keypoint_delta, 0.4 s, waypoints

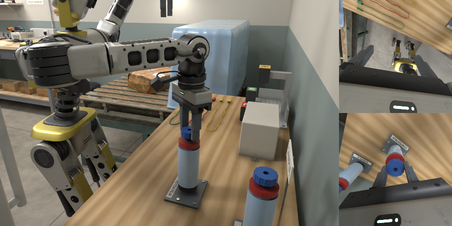R 51 299 590, 0 100 0, -46 0 89, 43. L -11 31 1107, 0 100 0, -20 0 -98, 110. Base. Camera 494, 0 39 92, 100 0 0

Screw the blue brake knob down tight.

R500500500445500505554500495 L500500500 B500500500
